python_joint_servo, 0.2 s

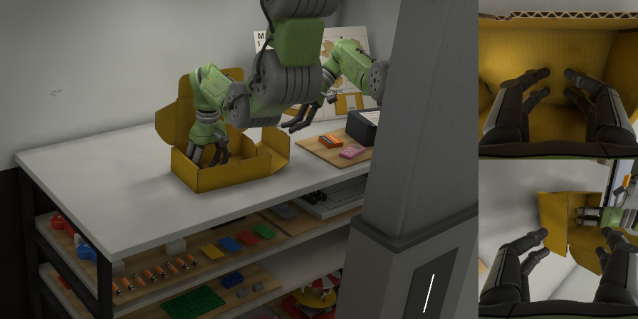R joints 26 -3 39 53 94 -132 -57, 478 -199 114, 7 74 -67, 6 67 74, 82, tips 18 -23 147, 18 74 145, -18 73 145, -18 -23 146. L joints -18 3 36 46 35 -100 -48, 503 39 16, 1 -8 -100, 10 99 -8, 21, tips 19 16 144, 18 -21 146, -18 -21 147, -18 17 144. Torso joints 819. Base. Camera -706 965 826, 68 -58 -45, -62 -78 8
right.servo_j([0.454, -0.044, 0.673, 0.925, 1.642, -2.304, -0.987])
right.gripper.move(0.082)
right.move_thumb(0.018, -0.023, 0.147)
right.move_index(0.018, 0.074, 0.145)
right.move_middle(-0.018, 0.073, 0.145)
right.move_ring(-0.018, -0.023, 0.146)
left.servo_j([-0.316, 0.061, 0.622, 0.795, 0.610, -1.741, -0.831])
left.gripper.move(0.021)
left.move_thumb(0.019, 0.016, 0.144)
left.move_index(0.018, -0.021, 0.146)
left.move_middle(-0.018, -0.021, 0.147)
left.move_ring(-0.018, 0.017, 0.144)
torso.move(0.819)
base.move(0.000, 0.000, 0.000)

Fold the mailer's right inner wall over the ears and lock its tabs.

right.servo_j([0.482, 0.067, 0.529, 0.820, 1.642, -2.225, -1.142])
right.gripper.move(0.087)
right.move_index(0.018, 0.080, 0.144)
right.move_middle(-0.018, 0.079, 0.144)
right.move_ring(-0.018, -0.024, 0.146)
left.servo_j([-0.312, 0.073, 0.592, 0.782, 0.605, -1.700, -0.859])
left.gripper.move(0.025)
left.move_thumb(0.019, 0.021, 0.146)
left.move_index(0.018, -0.020, 0.146)
left.move_ring(-0.018, 0.021, 0.146)
torso.move(0.818)
